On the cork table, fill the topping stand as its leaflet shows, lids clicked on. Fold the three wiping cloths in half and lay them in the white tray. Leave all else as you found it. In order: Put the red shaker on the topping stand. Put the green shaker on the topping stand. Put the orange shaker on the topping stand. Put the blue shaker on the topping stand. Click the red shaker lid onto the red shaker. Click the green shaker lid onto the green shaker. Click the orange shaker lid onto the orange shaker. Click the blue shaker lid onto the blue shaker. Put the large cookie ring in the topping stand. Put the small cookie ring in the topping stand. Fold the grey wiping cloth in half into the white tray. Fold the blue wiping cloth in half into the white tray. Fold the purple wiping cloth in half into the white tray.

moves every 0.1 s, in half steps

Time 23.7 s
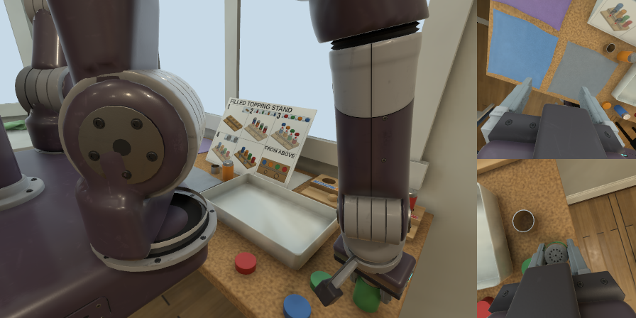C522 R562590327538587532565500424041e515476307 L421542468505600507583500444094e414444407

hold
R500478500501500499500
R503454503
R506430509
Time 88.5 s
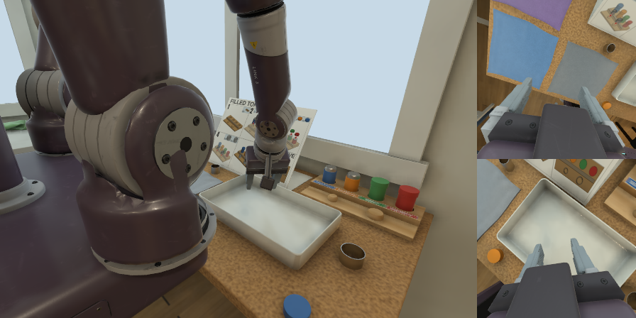C522 R514574390495586550599499511056e497466331 L421542468505600507583500444094e414445407

R405506486499468501500e477488508
R404506484499468501500e479488512 Le500502500
R404504484501468501500e477490511
R404506484501468501500
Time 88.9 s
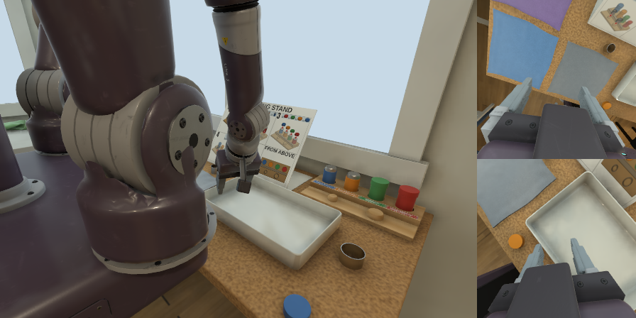C522 R494576388484587547595499532056e492463333 L421542468505600507583500444094e414444407

R404506484500466503500
R406508483500468503500e470504509
R406518483500468503500e470510515
R408528486501470501500e469522514 Le500502497
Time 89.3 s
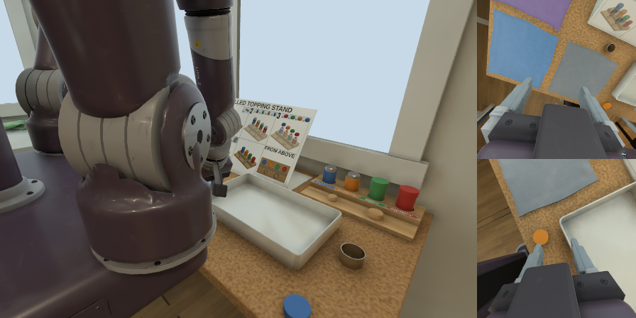C522 R475579385474587542585500553056e485464334 L421542468505600507583500444094e414444407

R427530487501476501500e473528509 Le500502500
R449522491501484501500
R473512492500492503500
hold
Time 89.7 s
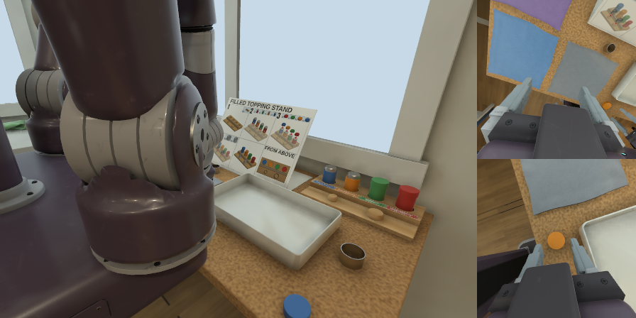C522 R466583384470587540580500561056e481469336 L421542468505600507583500444094e414444407

R500500497
hold
R499502499
R496508501
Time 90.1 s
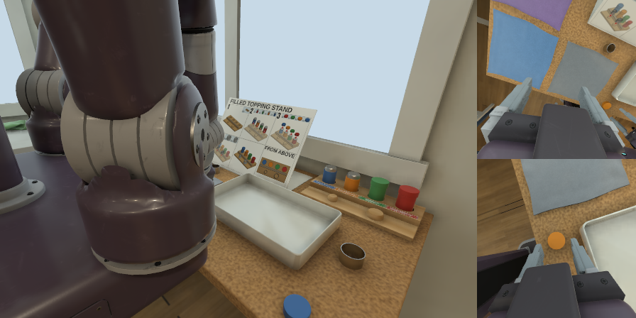C522 R465583384469587540579500561056e481469336 L421542468505600507583500444094e414444407

R493518504
R490530510
R488540511
R487542512501498499500e491538528
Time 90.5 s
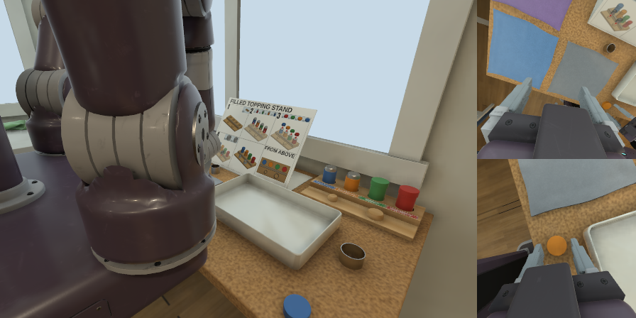C522 R463591387469587539579501561056e480475339 L421542468505600507583500444094e414444407

R487540512e491536528 Le500500500
R488532511e492530524
R493522507e494522511 Le500500500
R496510501
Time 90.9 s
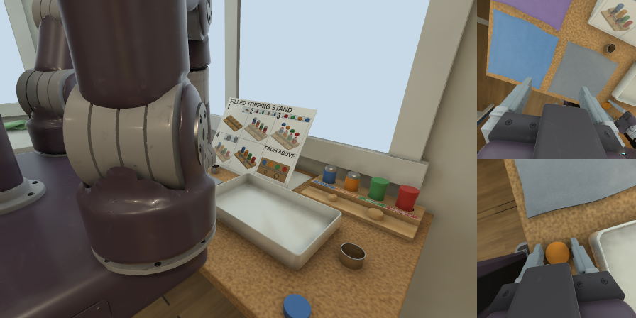C522 R461597389469587539579500562056e479481344 L421542468505600507583500444094e414445407

hold
hold
hold
R501500499500500500460
R501498499500500500460
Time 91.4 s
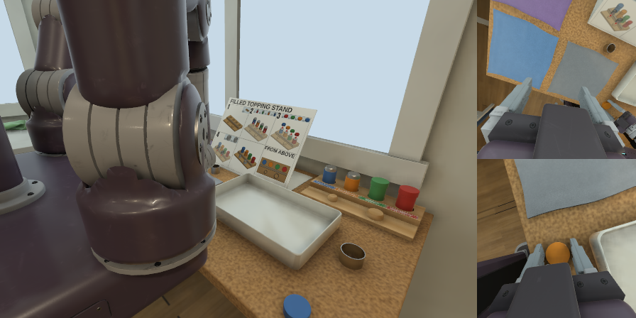C522 R461597389469587539579500561045e479482344 L421542468505600507583500444094e414445407

R501498499500500500460
R500498497500500500490
R500500497500500500490
R500498497500500500490
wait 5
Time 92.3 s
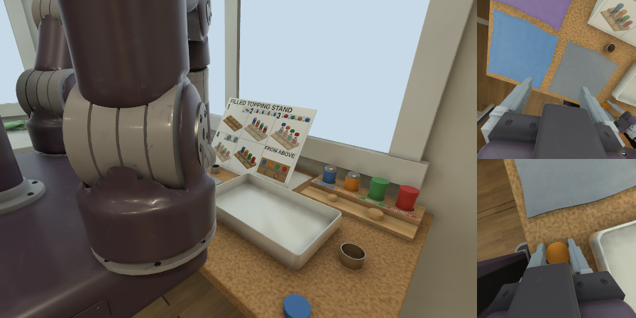C522 R461597389469587539579500561045e479482344 L421542468505600507583500444094e414445407

R501478499
R501454499
R500430500501502501500
R503418500501504501500
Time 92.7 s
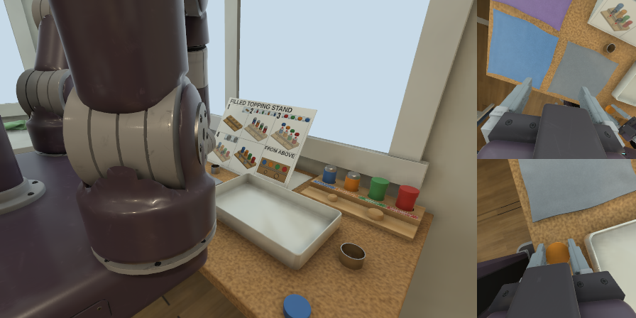C522 R461586389470586540580500561045e479474341 L421542468505600507583500444094e414445407

R523422503500508500500
R547436505500514500500
R571460507500522500500
R588480510500528500500
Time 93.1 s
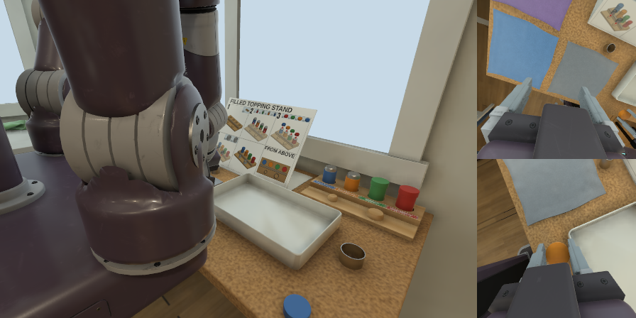C522 R472575390474586544586500551045e482463336 L421542468505600507583500444094e414445407

R597490512500530500500
R599492510500530500500e538492508 Le500498500
R599492510499530499500e537494506
R599492510500532497500e535494505 Le501500501
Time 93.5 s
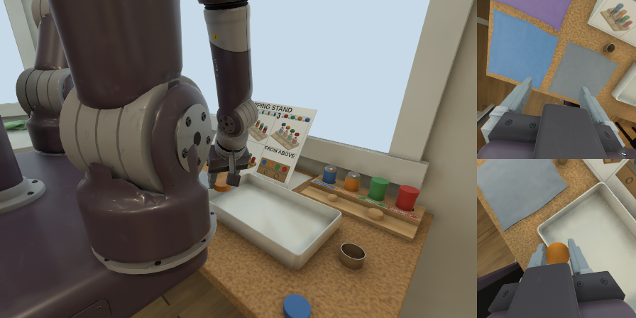C522 R492574393483586548595501532045e490462337 L421542468505600507583500444094e414444407

R599490510500532497500
R599492507501532499500
R600490509501530499500
R599490507500530497500
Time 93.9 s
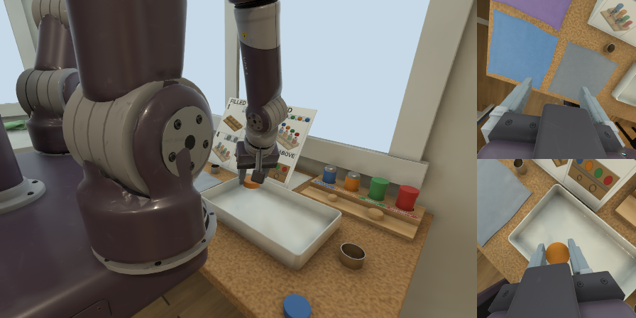C522 R512572395494586550599501511045e498461338 L421542468505600507583500444094e414444407

R597490509499532499500
R599492507499532499500
R600492509501532499500
R600490509501532499500
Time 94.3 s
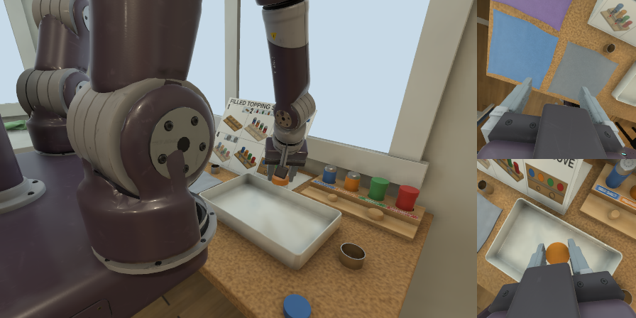C522 R533571397505586550599501489045e506462340 L421542468505600507583500444094e414444407

R599490507500530497500
R599490507500530497500
R600490509500530497500
R599490510501530499500
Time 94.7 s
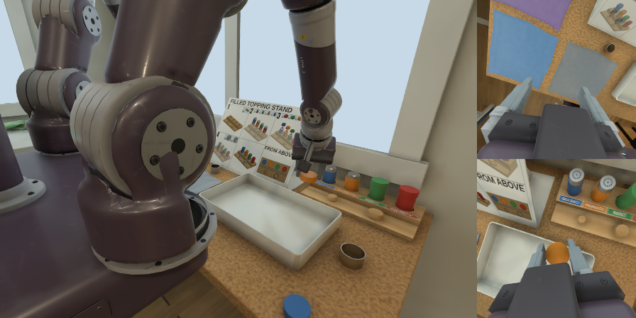C522 R553569399516587548595500469045e515463342 L421542468505600507583500444094e414444407

R596492522501530499500
R591492534501528499500
R588494543500528497500
R588494548501526499500
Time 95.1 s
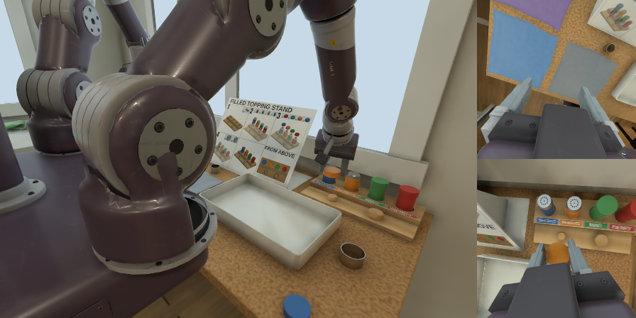C522 R571569405524587543587500451045e523466347 L421542468505600507583500444094e414444407

R585494551501524499500
R584494550501524499500
R581502550500524497500
R574512548500520497500
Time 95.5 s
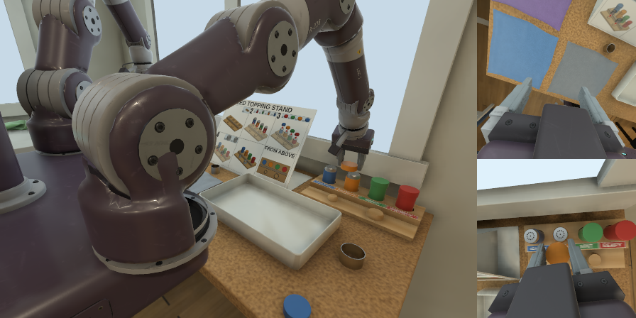C522 R588569416531587538578500437045e529477353 L421542468505600507583500444094e414444406

R554520539
R535520528503504497500
R515512513
R506504503
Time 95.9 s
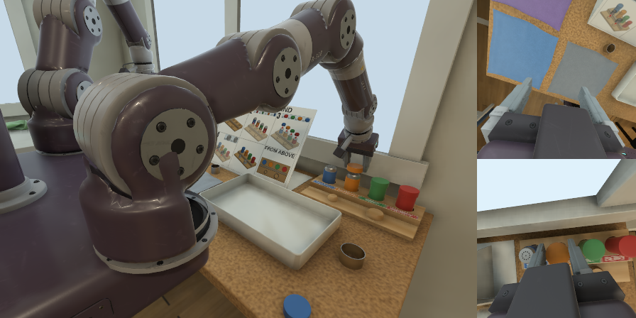C522 R595573421533586538576500435045e532488357 L421542468505600507583500444094e413444406

hold
hold
R499500499
R499504499
R500506497
